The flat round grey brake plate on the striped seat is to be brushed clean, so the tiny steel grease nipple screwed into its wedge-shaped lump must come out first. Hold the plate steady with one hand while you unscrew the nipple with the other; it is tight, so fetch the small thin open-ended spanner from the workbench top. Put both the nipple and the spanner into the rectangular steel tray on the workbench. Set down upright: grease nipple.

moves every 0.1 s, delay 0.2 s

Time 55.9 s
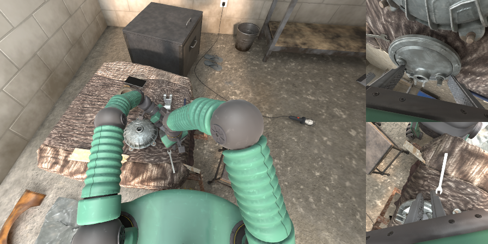C558 R491693337502600509413506450018e524567291 L489705369567570475509526596102e442613322 E503558

R507500516501555498500e495515511
R507501516501555498500e494517512
R506502515501556498500e494518512
R506502515501556498500e495520513
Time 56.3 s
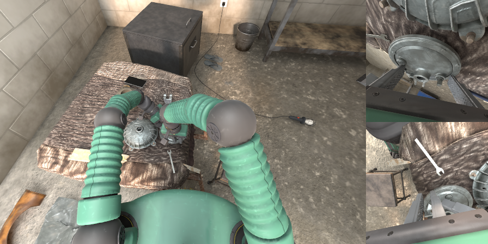C558 R494692343510599506404508528018e522571295 L489705369567570475509526596102e442613322 E503558

R505502515500555498500
R506501516500555498500
R505502515499555499500
R504502515499555499500
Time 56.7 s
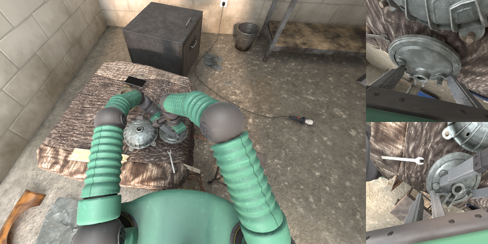C558 R496693350514599495455511589018e520579300 L489705369567570475509526596102e442612322 E503558

R504502515498555499500
R503502515498555499500
R502503515499554499500
R501507509499547499500
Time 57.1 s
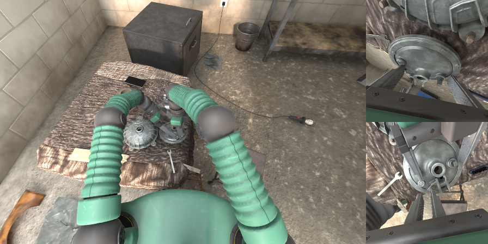C558 R498694356508598484533513594018e519588305 L489705369567570475509526596102e442612322 E503558

R500511503499538499500
R500509500499522500500
R500503500500508500500
hold
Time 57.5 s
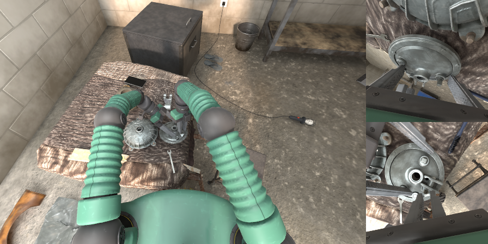C558 R498697360497598480585513551018e521594307 L489705369567570475509526596102e442612322 E503558

R500499500 L499507498
hold
R499500500
R499501500
R498503500
